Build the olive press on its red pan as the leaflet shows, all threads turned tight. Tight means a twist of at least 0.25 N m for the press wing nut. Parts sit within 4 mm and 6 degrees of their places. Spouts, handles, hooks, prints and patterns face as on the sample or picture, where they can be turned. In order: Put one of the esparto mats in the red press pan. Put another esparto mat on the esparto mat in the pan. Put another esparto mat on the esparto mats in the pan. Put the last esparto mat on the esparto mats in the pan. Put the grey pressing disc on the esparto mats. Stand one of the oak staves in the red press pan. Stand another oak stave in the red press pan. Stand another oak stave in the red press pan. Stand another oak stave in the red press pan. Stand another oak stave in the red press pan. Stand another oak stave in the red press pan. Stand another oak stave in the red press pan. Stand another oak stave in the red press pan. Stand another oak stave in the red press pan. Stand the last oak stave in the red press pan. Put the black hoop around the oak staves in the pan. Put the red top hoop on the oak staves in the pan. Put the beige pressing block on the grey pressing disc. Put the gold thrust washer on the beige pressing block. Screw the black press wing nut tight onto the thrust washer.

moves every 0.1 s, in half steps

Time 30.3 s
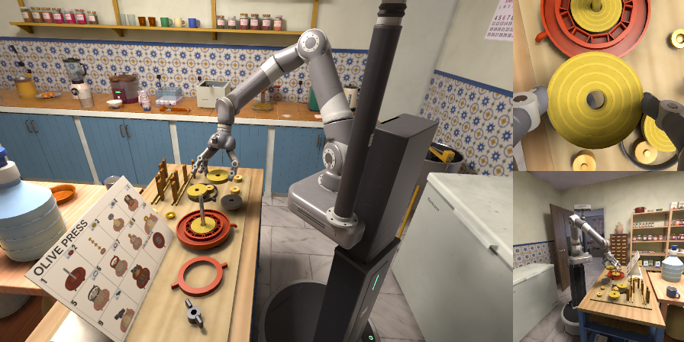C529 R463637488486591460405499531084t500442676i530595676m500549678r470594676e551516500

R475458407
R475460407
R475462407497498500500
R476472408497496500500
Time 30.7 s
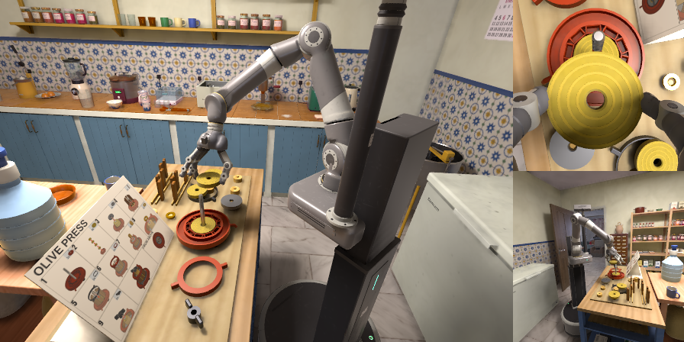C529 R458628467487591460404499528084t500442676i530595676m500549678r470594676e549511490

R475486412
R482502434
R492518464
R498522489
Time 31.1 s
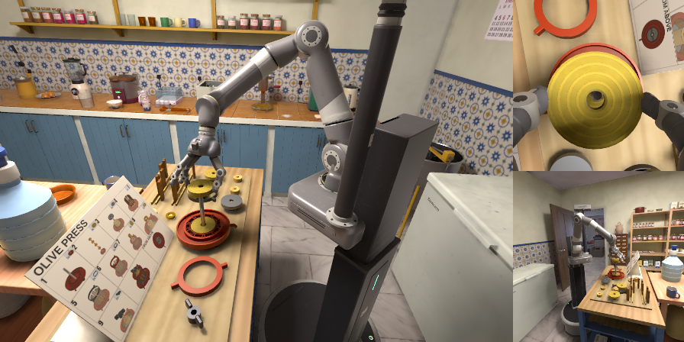C529 R454628452488591460404499527084t500442676i530595676m500549678r470594676e544511486

R500512500
R500502500
hold
hold
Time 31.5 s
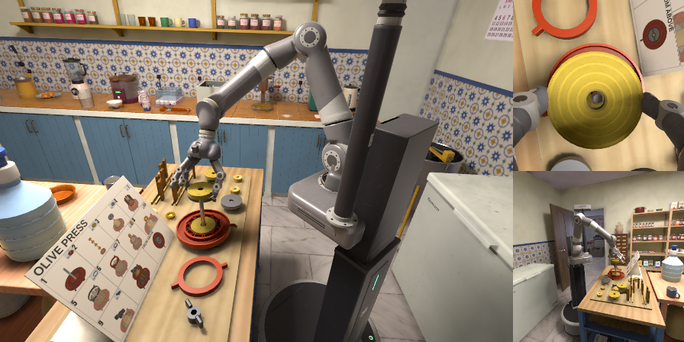C529 R454630452488590459404499527084t500442676i530595676m500549678r470594676e544512487

R499508502502498501500
R497516500502498504500
R497522500
R499522502
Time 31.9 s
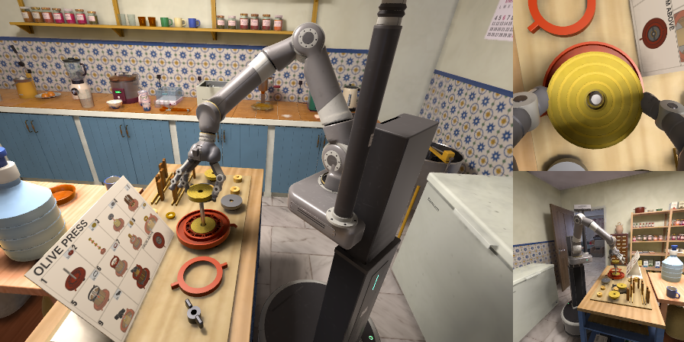C529 R453633452486591460404497527084t500442676i530595676m500549678r470594676e542513488

R500528503
R502538501
R500558500
R500576500
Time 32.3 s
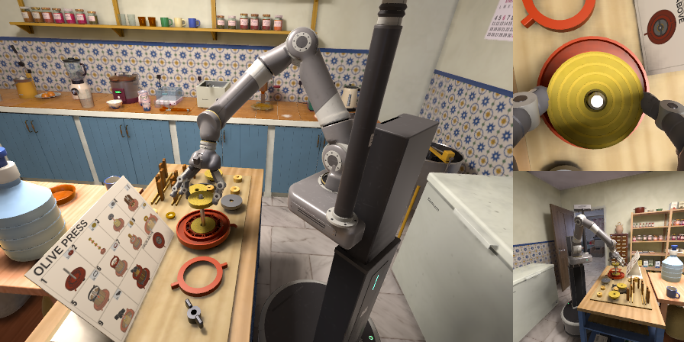C529 R453640452486591460404497527084t500442676i530595676m500549678r470594676e538517491

R500586500e456542532
R500586500e456546529
R502574501e462540521
R501558498e470532513
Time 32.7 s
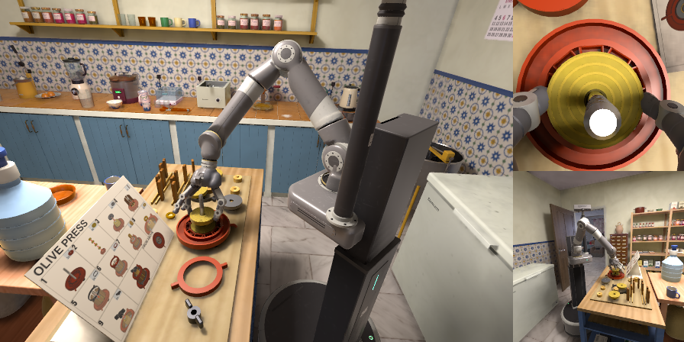C529 R453661452487590459404498526084t500442676i530595676m500549678r470594676e528527498

R501538498e480522507
R502524501e488512503
R500510503e494504501
hold
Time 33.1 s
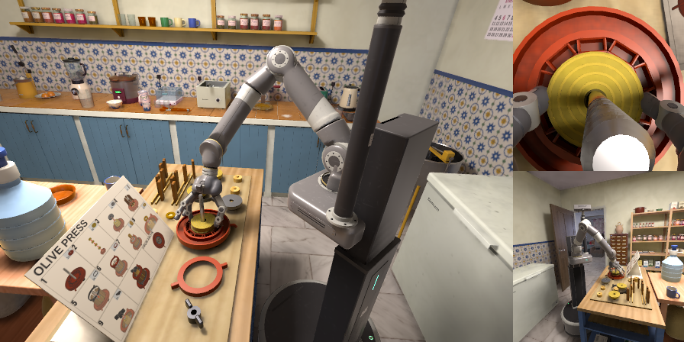C529 R453667452486591460404497526084t500442676i530595676m500549678r470594676e525530499

hold
Rt500508500m500488499
R500498500t500503500m500496500
R500496500t500499500m500501500
R500494500t500498500m500502500
R502484501t500497501m500502500
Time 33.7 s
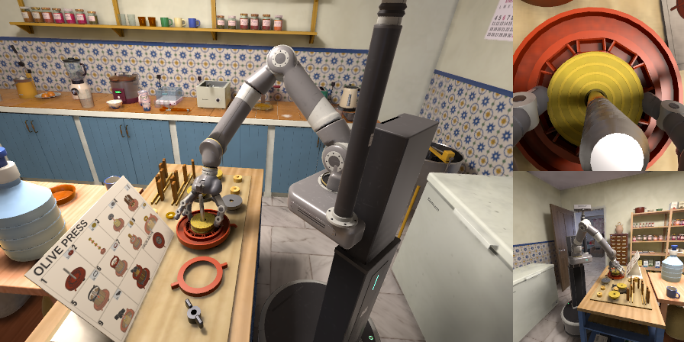C529 R453667452486591460404497527087t500441676i530595676m500551678r470594676e525530499

R504472508500502500500
R517468535500504500500t500496500i500507497m500505500r500507497
R530474564500508500500t500493500i500517491m500512500r500515492
R537484585500510500500i500518489r500521488
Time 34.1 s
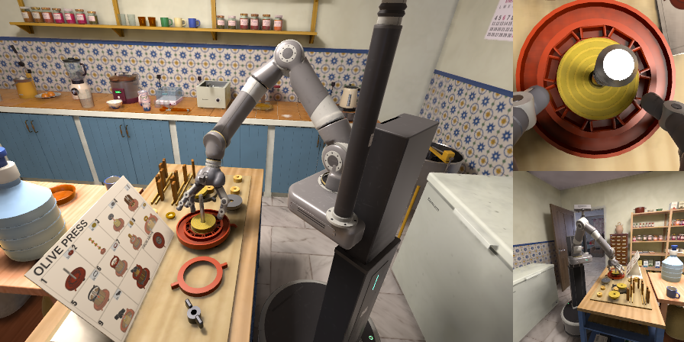C529 R456661460485591461405497530096t500437677i530602673m500556678r470600673e533525500

R539490591498510499500i500515490r500519488
R541494593498510499500t500499499i500513491r500516489
R540498594501512498500t500501499i500511491
R534500595501512498500i500508493r500506495
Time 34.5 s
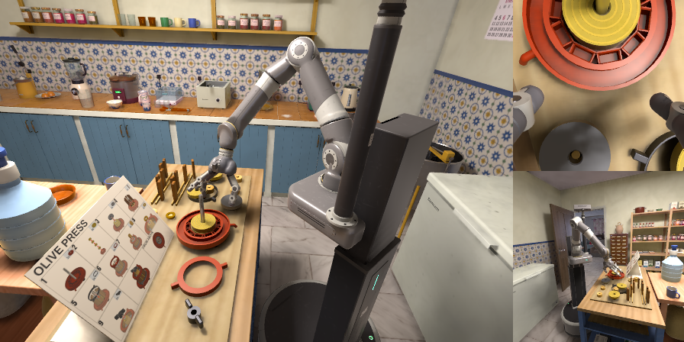C529 R465659480481591462408497538107t500433676i530619661m500563678r470622659e545523507

R527498597498510499500i500505496
R519498601498512499500
R509498602501512498500i500501499
R498498600501512498500
